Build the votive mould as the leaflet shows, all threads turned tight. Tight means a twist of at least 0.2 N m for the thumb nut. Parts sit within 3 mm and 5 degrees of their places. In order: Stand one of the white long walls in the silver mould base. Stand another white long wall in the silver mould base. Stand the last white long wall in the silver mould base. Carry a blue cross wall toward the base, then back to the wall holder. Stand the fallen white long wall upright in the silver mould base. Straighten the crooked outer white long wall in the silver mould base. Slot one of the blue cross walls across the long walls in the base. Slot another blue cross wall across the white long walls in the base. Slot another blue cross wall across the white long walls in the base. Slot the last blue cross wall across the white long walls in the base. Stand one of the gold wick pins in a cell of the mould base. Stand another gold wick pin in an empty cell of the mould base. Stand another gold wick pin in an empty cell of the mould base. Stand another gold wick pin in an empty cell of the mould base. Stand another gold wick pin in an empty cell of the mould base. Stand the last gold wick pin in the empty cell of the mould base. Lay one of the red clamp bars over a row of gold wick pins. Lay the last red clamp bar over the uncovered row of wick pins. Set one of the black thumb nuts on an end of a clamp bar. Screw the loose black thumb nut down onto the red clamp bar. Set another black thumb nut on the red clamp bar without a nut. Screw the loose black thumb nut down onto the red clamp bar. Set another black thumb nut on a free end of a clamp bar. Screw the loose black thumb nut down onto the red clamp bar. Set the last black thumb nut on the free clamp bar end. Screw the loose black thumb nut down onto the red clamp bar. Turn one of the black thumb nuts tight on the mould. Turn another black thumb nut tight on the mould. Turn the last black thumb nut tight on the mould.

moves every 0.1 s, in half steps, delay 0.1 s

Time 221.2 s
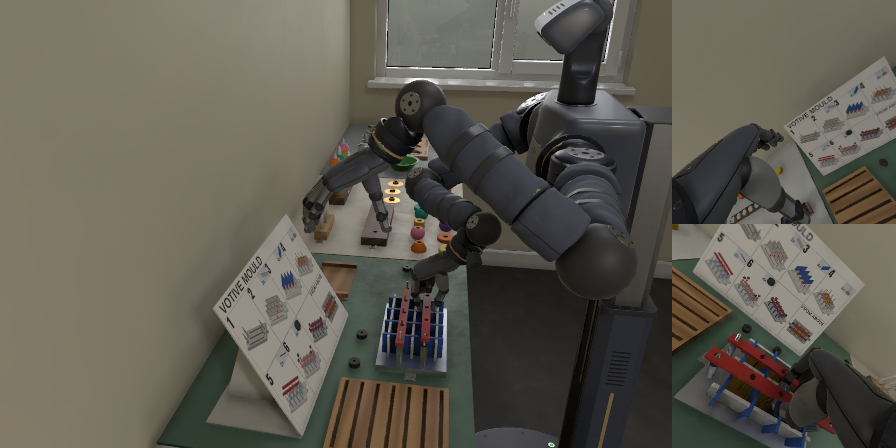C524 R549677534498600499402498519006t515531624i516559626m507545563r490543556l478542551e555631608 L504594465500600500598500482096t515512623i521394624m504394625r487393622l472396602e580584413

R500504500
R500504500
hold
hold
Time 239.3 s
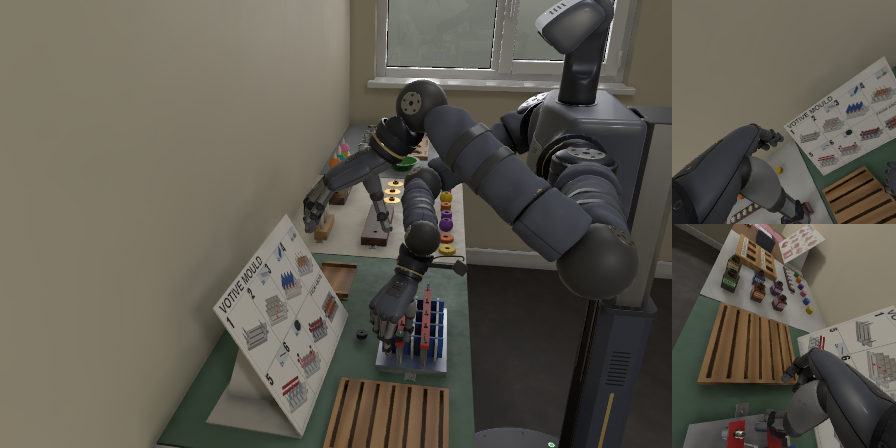C524 R527677500500600501436501423027t522517625i515574625m507543574r490540566l479539560e553628599 L504594465500600500598500482096t515512623i521394624m504394625r487393622l472396602e580584413

R458498534t495506499
R477500547t492502500
R511504552t494498500
R540504536t498500500i500499500
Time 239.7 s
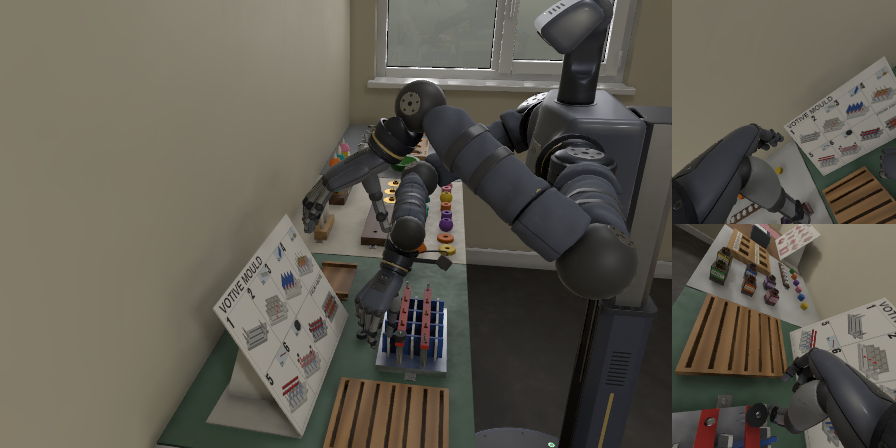C524 R523677509500600500435500424021t515522624i515574625m507543574r490540566l479539560e552627607 L504594466500600500598500482096t515512623i521394624m504394625r487393622l472396602e580584413

R556504512t500504499i501494499m500500499r500500499l500501499
R548502497500480500500t500502500i500497500m499500500r500499500l500501500
R526502496501444499500t500502500r499500500
R504502499501420499500t500506499i500495499m500500498r500500498l500500499
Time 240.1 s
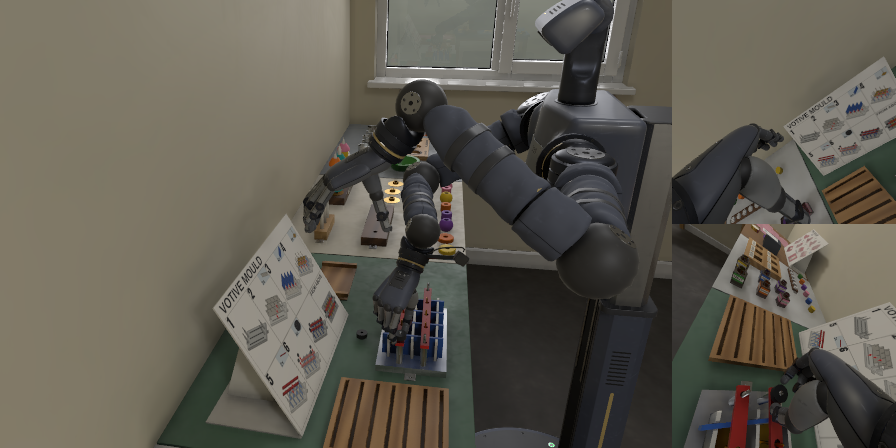C524 R532678510500600501450501413018t515524624i515571625m506543574r490540566l478540559e553627611 L504594465500600500598500482096t515512623i521394624m504394625r487393622l472396602e580584413

R496500501499416499500t501512498i501489498m500500497r500500497l501500497
R496498501499420499500t500499500i500501500m500500501r500500501l501499500
R499496499499420499500t499495501i499504501r500500502l500500501
R500496497499418499500t499493501i499504501l500500502
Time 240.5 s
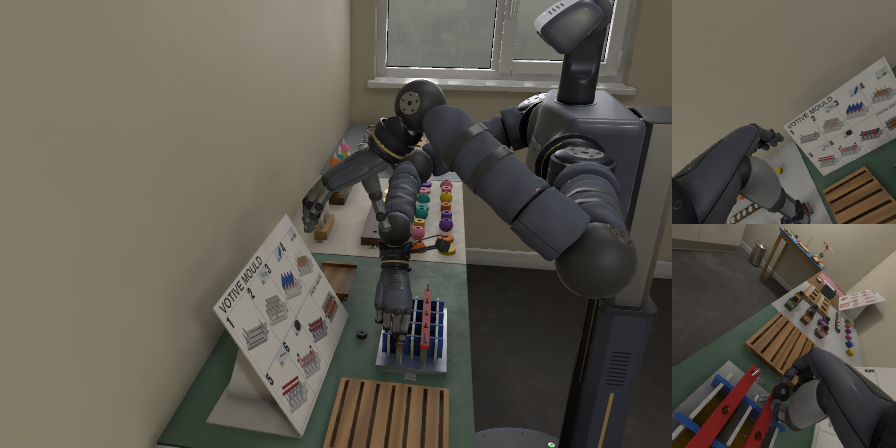C524 R532678510500600501508501400015t515526624i515569625m506543574r490540565l479539559e549619609 L504594466500600500598500482096t515512623i521394624m504394625r487393622l472396602e580584413

R499498499499416499500t500497501
R500500500499410499500i500499500
R500500500499414499500i500499500
R501498499497448500500
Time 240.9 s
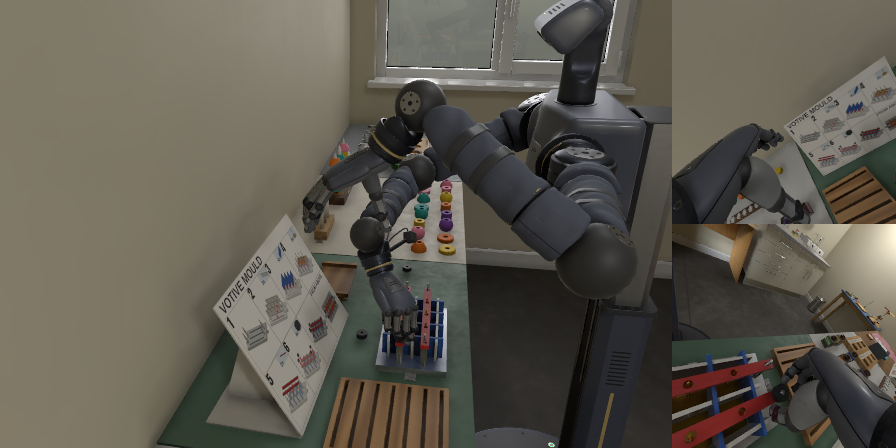C524 R532678510501600501565500424018t515523625i515570625m506543574r490540566l479539560e549619594 L504594465500600500598500482096t515512623i521394624m504394625r487393622l472396602e580584413

R501498499499482501500
hold
Rt500506500i500495500
R499500501
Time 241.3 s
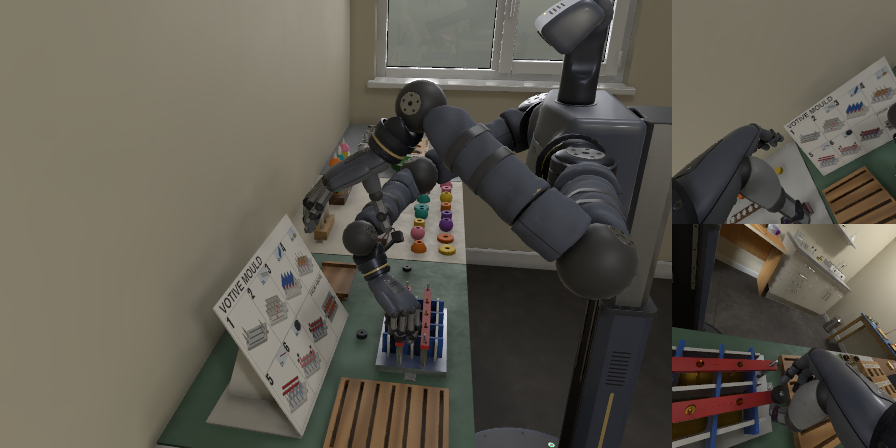C524 R532678510500600500571500429017t515525625i515570625m506543574r490540566l479539560e549619592 L504594466500600500598500482096t515512623i521394624m504394625r487393622l472396602e580584413

Ri500495500
Rt500503499i500498499
Rt501507498i501494498m500500498r500500498l500500498
Rt500507498m500500497r500500497
R500500500500510500500t500508498m500500497l501500497
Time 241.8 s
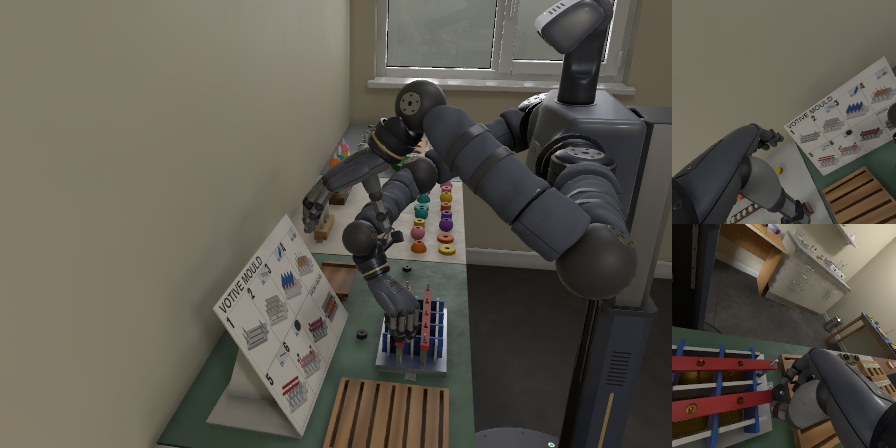C524 R532678510500600500570500429011t515528624i516565625m506543573r490540565l479539559e549619592 L504594465500600500598500482096t515512623i521394624m504394625r487393622l472396602e580584413

R500500500500538500500m500500497r500500497e495500539
R500500500500566500500i500494499m500500497r500500497l501501498
R501500501500578500500t501508498i500495499m500500497r500500497l500500498
R503500500500580500500t502508498m500500497r500500497l500500498
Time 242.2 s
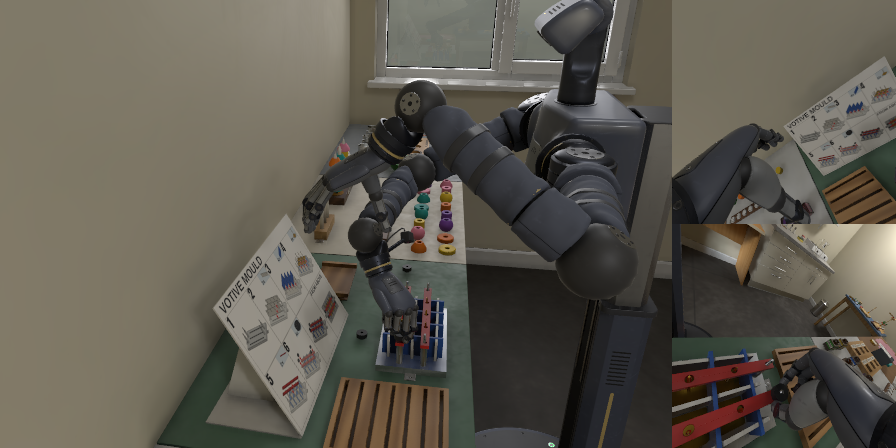C524 R531678510500600501544500410011t514528624i516565625m506543570r490540561l479540556e549619603 L504594465500600500598500482096t515512623i521394624m504394625r487393622l472396602e580584413

R503500500500580500500t503509498i501493498m500500497l500500498e507514550
R501500499500582500500t504510498i501492498m500500497r500501497l500501498
R501500499500582500500t504511497i501491497m500500497l500501498e513522523
R500500500500582500500t504513496i501490497l500501498
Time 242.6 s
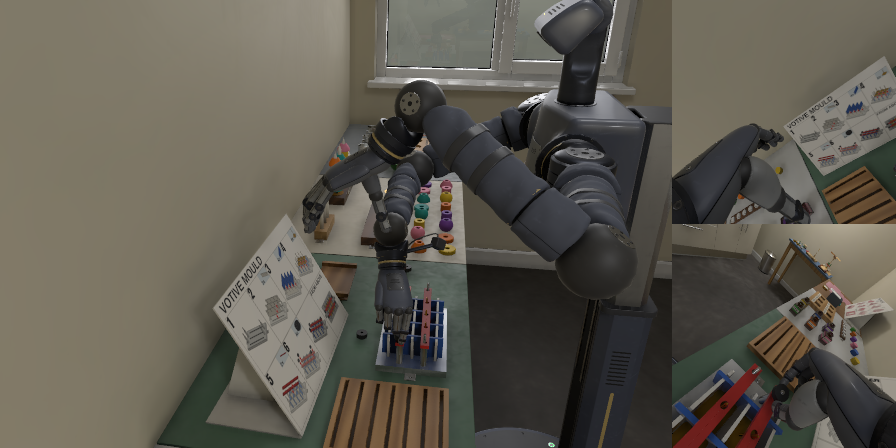C524 R532678510500600501487501401010t514528624i516564625m506543566r490540558l479540553e550622611 L504594465500600500598500482096t515512623i521394624m504394625r487393622l472396602e580584413

R501500499500582500500m500501498r500501499
R501498499501582501500t504513497l500501499
R500498497501582501500m500501499r499501499
R500498497501582501500
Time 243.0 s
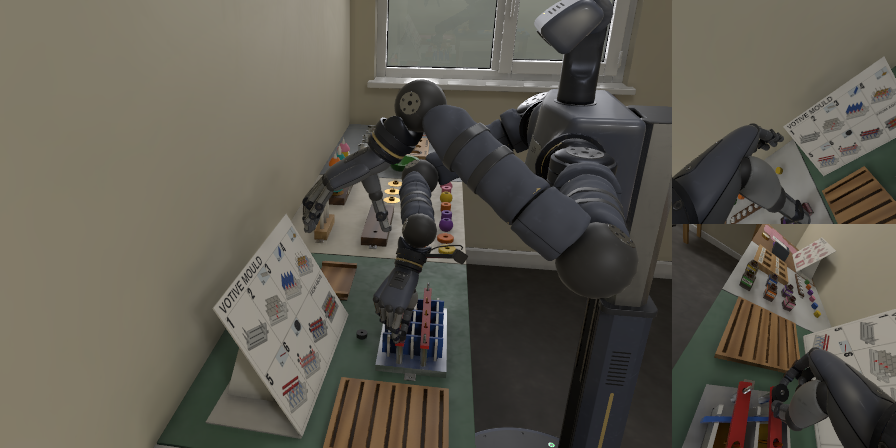C524 R532678510500600500434500425011t514529624i515564625m506544563r490541557l478541551e555631608 L504594466500600500598500482096t515512623i521394624m504394625r487393622l472396602e580584413

R501498499500582500500
R500500497500582500500r500502499e522530435
R500500497503582500500
R500498497503572500500e514506431
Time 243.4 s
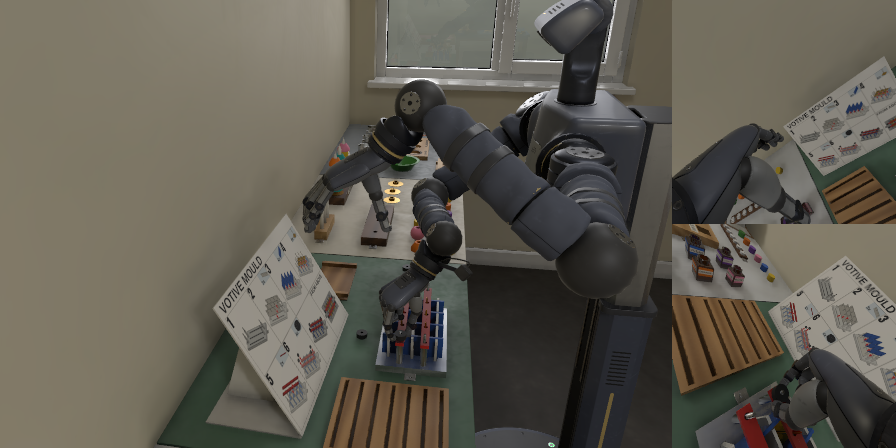C524 R532678510500600499403500474011t514528624i515564624m506545563r490543556l478542551e560638596 L504594466500600500598500482096t515512623i521394624m504394625r487393622l472396602e580584413

R500498497503542500500
hold
hold
R500500500500500500500
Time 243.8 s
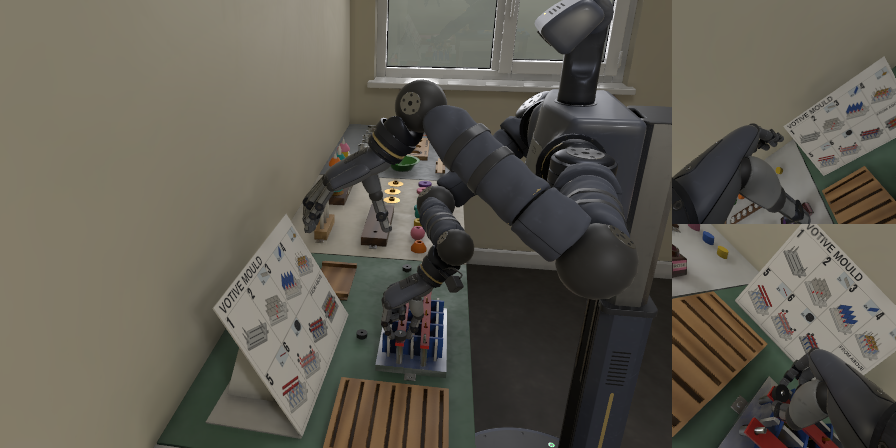C524 R532678510500600500400500500011t514529624i515564625m506545563r490543556l478542551e561638591 L504594465500600500598500482096t515512623i521394624m504394625r487393622l472396602e580584413

R500500500
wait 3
Rt503507498i501495499
R499498499t499500500i500500501
Rt500498500i500501500
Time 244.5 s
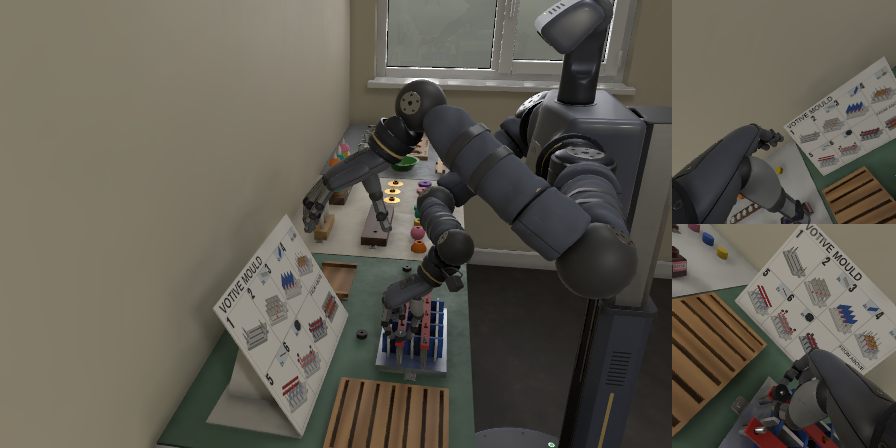C524 R532678510500600499400500500011t514528624i515565625m506545563r490543556l478542551e561638591 L504594466500600500598500482096t515512623i521394624m504394625r487393622l472396602e580584413

Rt500497500i500503500
R500500500t501497500i500504499
Ri500503500
Rt501497500m500499503r500498502l500499502
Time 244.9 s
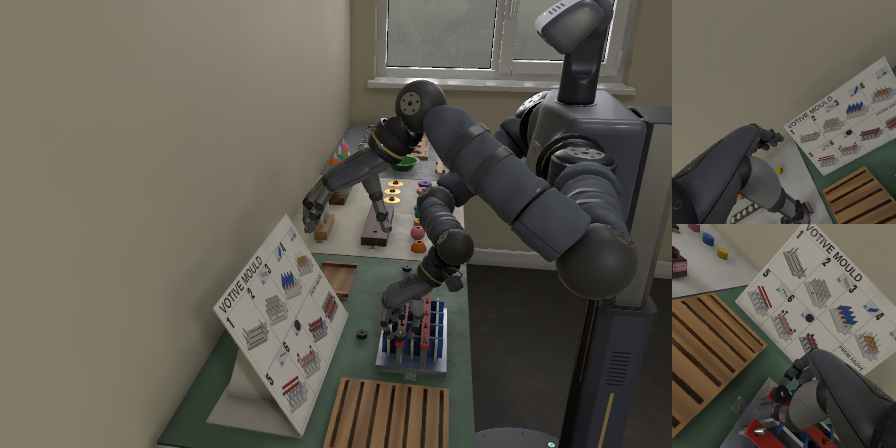C524 R532678509500600500400500500017t514525624i515568625m506545563r490543556l478542551e561638591 L504594465500600500598500482096t515512623i521394624m504394625r487393622l472396602e580584413

Ri500501501m500500506r500499504l501498503
Ri500501500m500500506r500498507l501498506
Ri500501500m500500503l500500504
R500492500i500501500m500500502r500500504l500500502
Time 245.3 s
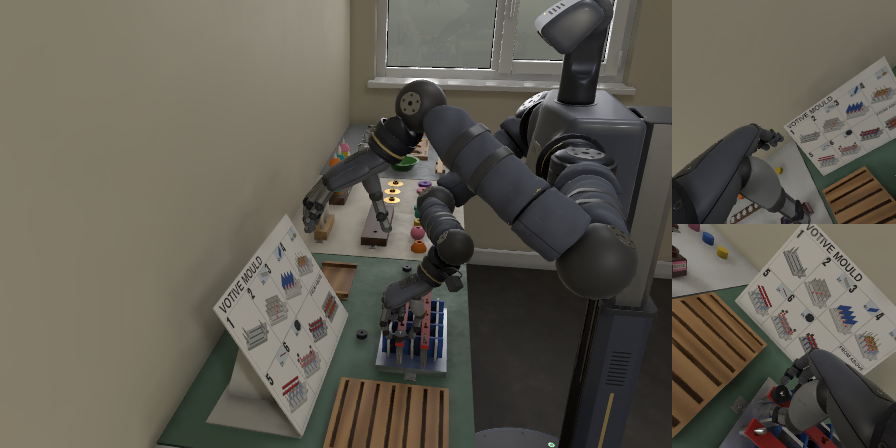C524 R532678510500600500400500500019t514523624i515570625m506544569r490541561l479540556e561638591 L504594465500600500598500482096t515512623i521394624m504394625r487393622l472396602e580584413

R501480501m500500502r500500502l500500502
R498472504501496499500t501498500i500503500m500500502r500500502
R494468508501490499500m500500502
R483478523500478500500m500500502r500499501l501500501
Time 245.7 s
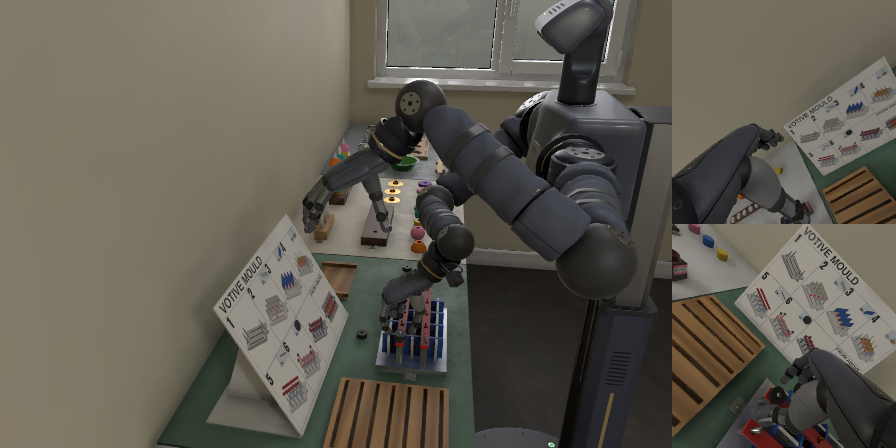C524 R531674510500600500400500498021t515522624i515572625m506544571r490541565l478540558e559636592 L504594465500600500598500482096t515512623i521394624m504394625r487393622l472396602e580584413

R469494544500466500500t500499500m500500502r500499501
R457512565500454500500m500500502e483482604
R447522576500446500500l500499501e487476621
R447534579499442499500m500500501e497474620
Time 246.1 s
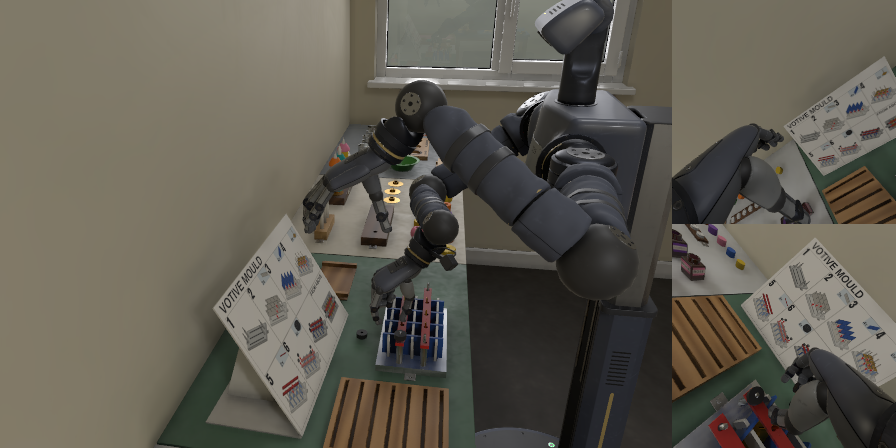C524 R524673520500600501404500470023t515520624i515573625m506544573r490540566l479540559e556632611 L504594465500600500598500482096t515512623i521394624m504394625r487393622l472396602e580584413

R447544576499440499500
R454552565499442501500
R466558546499450501500
R481554527499462499500
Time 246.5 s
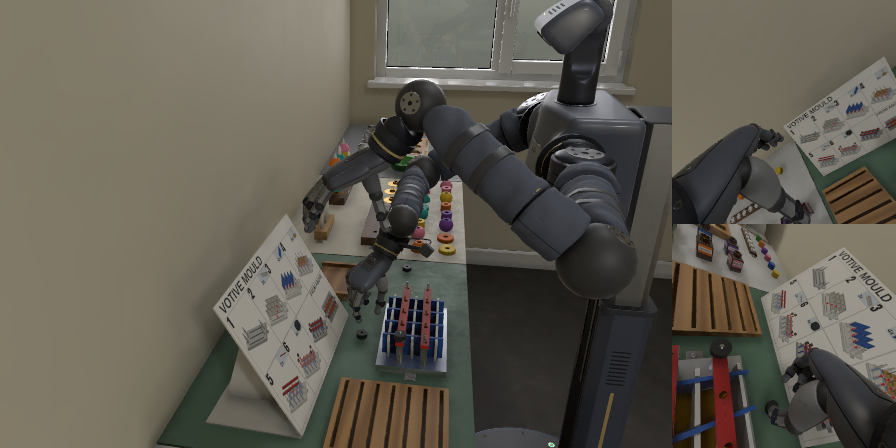C524 R514683535500600500425500434023t515520624i515573625m506544574r490540566l479539560e558628629 L504594466500600500598500482096t515512623i521394624m504394625r487393622l472396602e580584413

R492542512499478499500
R498526504500490500500
hold
hold
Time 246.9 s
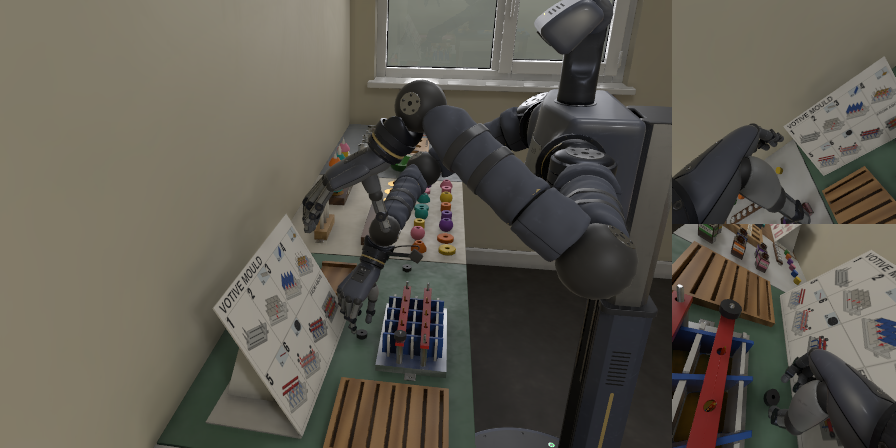C524 R513691538500600500436500423023t515520624i515573625m506544574r490540566l479539560e558628630 L504594465500600500598500482096t515512623i521394624m504394625r487393622l472396602e580584413

hold
hold
R500512500
R501524499499500501500t500504500i500497500
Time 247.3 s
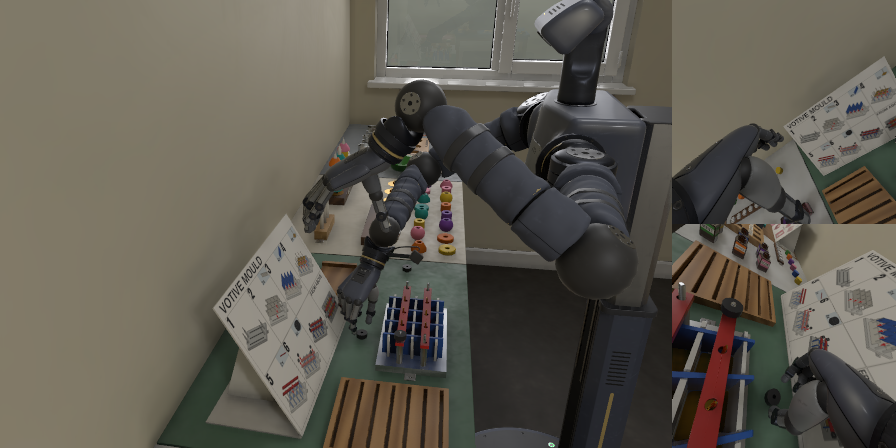C524 R513691538500600500436500424023t515520624i515573625m506544574r490540566l479539560e558629629 L504594465500600500598500482096t515512623i521394624m504394625r487393622l472396602e580584413

R501528499t500505500i500496500
R499526501t500505500i500496500
R500516500t500504500i500496500
R500506500t500504500i500496500
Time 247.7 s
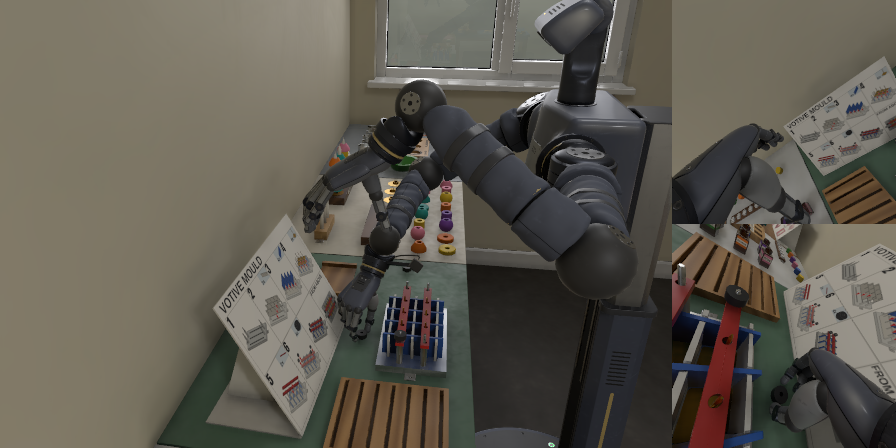C524 R513697537500600500436499423016t515526624i515569625m506544574r490540566l479539560e560631628 L504594465500600500598500482096t515512623i521394624m504394625r487393622l472396602e580584413

Rt500504500i500496500
Rt500504500i500496500
Rt499500500i499500500
Rt500504499i500496499l500500499
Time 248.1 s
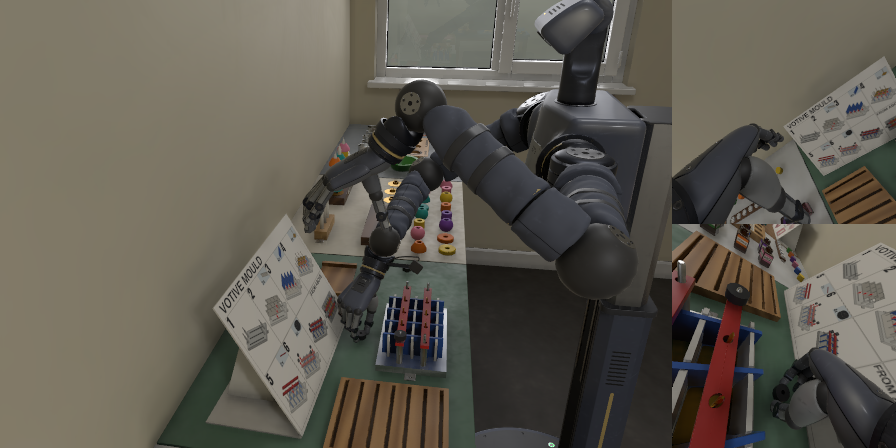C524 R513697537500600500436499423012t515528625i515567626m506544574r490540566l479539560e560631628 L504594465500600500598500482096t515512623i521394624m504394625r487393622l472396602e580584413

R500498500t501507498i501493498m500500497r500500497l501500497
R500488500
R500474500t500508498i501492498m500500497r500500497l501501497e491482505
R504450499m500500497r500500497l501501497
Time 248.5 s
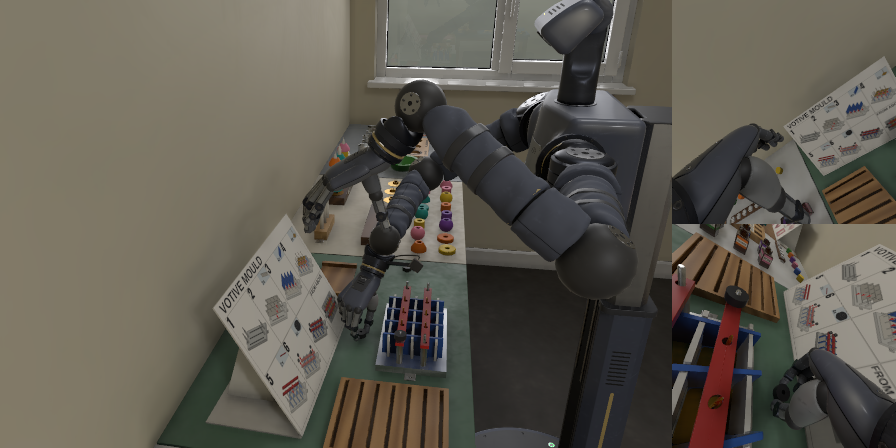C524 R513694537499600500436499424010t515529624i515566625m506544571r490540563l479539557e559630629 L504594465500600500598500482096t515512623i521394624m504394625r487393622l472396602e580584413

R512428492m500500497
R525420477t501508498i501492498m500500497r500500497l500500498
R540422461m500500497r500500497l500500498
R555434448m500500497l500500498
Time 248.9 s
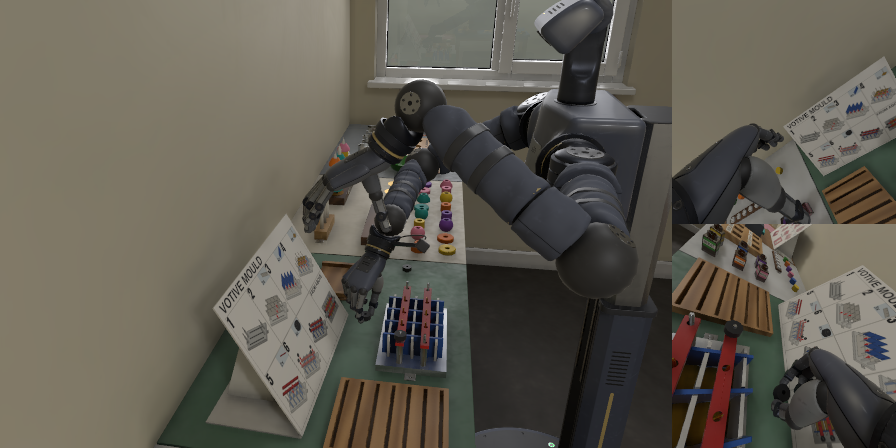C524 R518678533499600499436499424010t515530624i515566625m507544567r490540559l479540554e556625629 L504594466500600500598500482096t515512623i521394624m504394625r487393622l472396602e580584413

R563446441e481490461
R569458436501500499500m500500497r500501498l500501499
R572466436
R573476435
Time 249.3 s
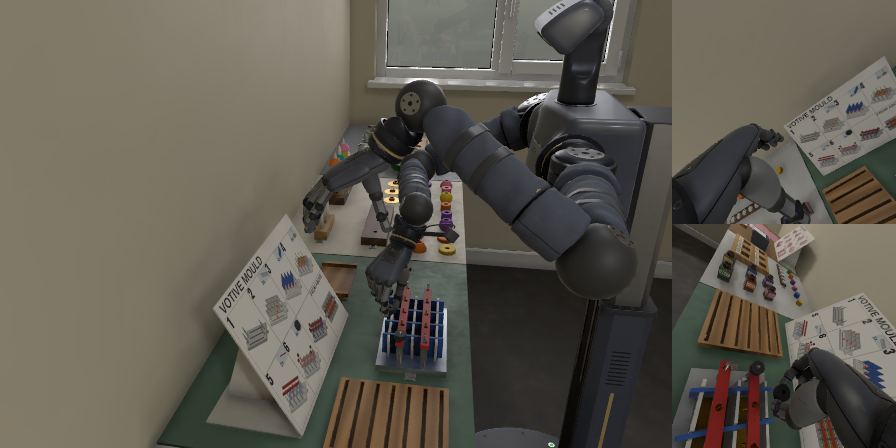C524 R532669520500600500436500424010t515530624i515566625m507544564r490541557l479541552e553624619 L504594465500600500598500482096t515512623i521394624m504394625r487393622l472396602e580584413

R570486437m500501499r499501499l500501499
R557498449
R540508464
R521520481r500502499
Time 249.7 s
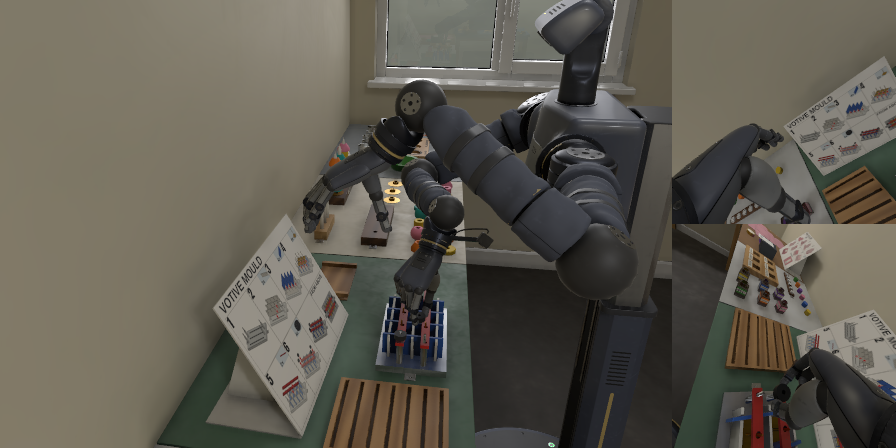C524 R544668508500600500436500423011t515530624i515566625m507545563r490541556l478541551e553627608 L504594465500600500598500482096t515512623i521394624m504394625r487393622l472396602e580584413

R506522495e503506495
R500514500
hold
hold
